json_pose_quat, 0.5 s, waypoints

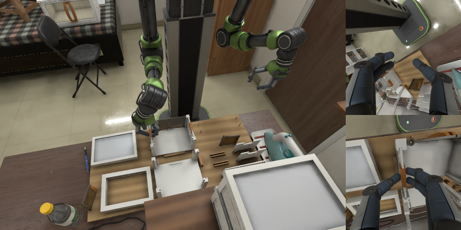R 380 -293 118, 3 14 -99, 2 99 14, 8, tips 0 -14 144, 12 12 146, -12 12 146. L 270 235 217, -29 -41 -87, 65 58 -49, 40, tips 0 29 146, 12 -28 147, -12 -28 146. Base. Camera 830 -273 842, -59 11 -80, 20 98 -1
{"right": {"position": [0.380, -0.293, 0.118], "rotation": [0.012, 0.013, 0.997, 0.069], "gripper": 0.008, "thumb": [0.000, -0.014, 0.144], "index": [0.012, 0.012, 0.146], "middle": [-0.012, 0.012, 0.146]}, "left": {"position": [0.270, 0.235, 0.217], "rotation": [0.052, -0.382, -0.887, 0.253], "gripper": 0.040, "thumb": [0.000, 0.029, 0.146], "index": [0.012, -0.028, 0.147], "middle": [-0.012, -0.028, 0.146]}, "base": [0.000, 0.000, 0.000]}

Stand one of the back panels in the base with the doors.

{"right": {"position": [0.378, -0.298, 0.133], "rotation": [0.009, 0.009, 0.996, 0.084], "gripper": 0.018, "thumb": [0.000, -0.017, 0.145], "index": [0.012, 0.018, 0.146], "middle": [-0.012, 0.017, 0.146]}, "left": {"position": [0.288, 0.224, 0.214], "rotation": [0.051, -0.378, -0.889, 0.253]}}
